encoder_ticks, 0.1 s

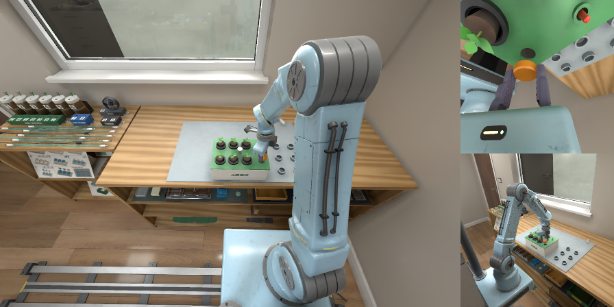R joints -14 26 -6 118 -18 49 119, 473 50 150, -7 -12 -99, 88 -48 -1, 36. Torso joints 496. Base. Camera 16 187 698, 63 2 -78, 3 -100 0
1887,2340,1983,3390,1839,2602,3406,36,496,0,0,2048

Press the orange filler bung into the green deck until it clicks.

1887,2350,1983,3390,1842,2591,3409,26,496,0,0,2048
